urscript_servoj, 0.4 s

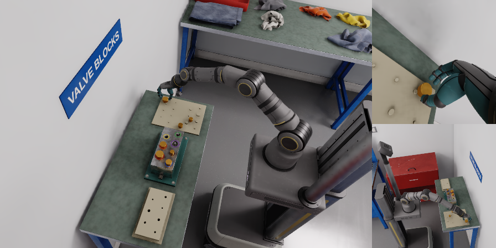R joints 24 56 -1 65 23 25 -33, 640 -217 44, 0 0 -100, 99 -16 0, 34, tips 13 16 104, 20 63 106, 5 63 105. Torso joints 581. Base. Camera 391 687 1018, 8 -62 -78, -97 -24 9
servoj([0.4139, 0.9751, -0.0147, 1.1299, 0.4007, 0.4372, -0.5724])
rq_move(146)
set_thumb([0.013, 0.016, 0.104])
set_index([0.020, 0.063, 0.106])
set_middle([0.005, 0.063, 0.105])
set_torso([0.581])
set_base([0.000, 0.000, 0.0000])

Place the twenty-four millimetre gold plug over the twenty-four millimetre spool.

servoj([0.4198, 1.0040, -0.0033, 1.1259, 0.4038, 0.4125, -0.5835])
rq_move(188)
set_thumb([0.013, 0.021, 0.104])
set_index([0.020, 0.053, 0.106])
set_middle([0.005, 0.056, 0.105])
set_base([0.000, 0.000, 0.0006])
